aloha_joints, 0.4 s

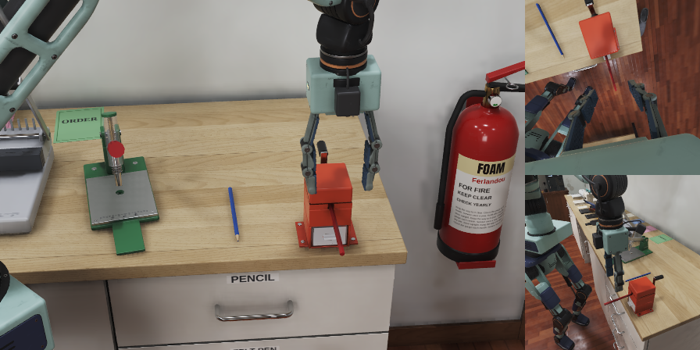R joints 35 37 22 86 -15 59 -55, 551 -198 187, 1 -1 -100, 71 -70 1, 70. Torso joints 391. Camera -244 -752 804, 63 56 -54, 66 -75 -1
[0.618, 0.648, 0.379, 1.497, -0.269, 1.036, -0.963, 0.51, 0.391]

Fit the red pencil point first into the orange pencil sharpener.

[0.628, 0.630, 0.383, 1.487, -0.261, 1.067, -0.976, 0.51, 0.391]
